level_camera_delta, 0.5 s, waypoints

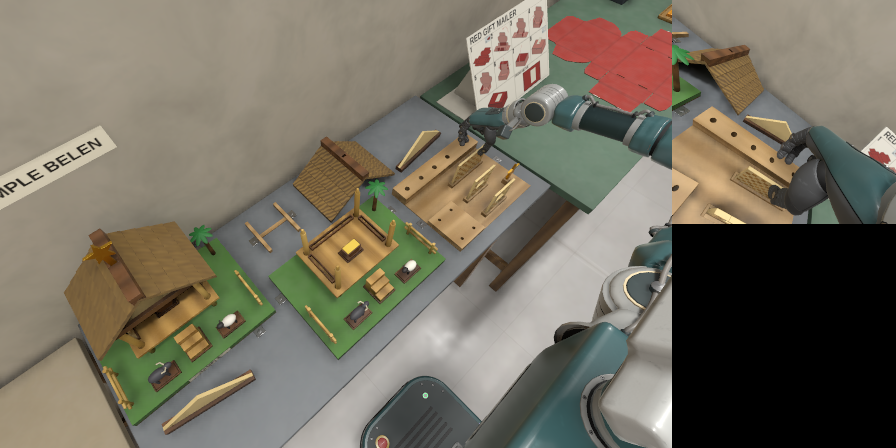R 354 749 689, -1 100 -1, -66 0 75, 38, tips 15 21 124, 24 73 126, 6 73 125, -9 40 66, -21 39 60. Base. Camera 897, -2 86 51, 100 2 0

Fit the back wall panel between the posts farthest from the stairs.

R524529520500499499501t500500500m500500500l500500499 B500500500
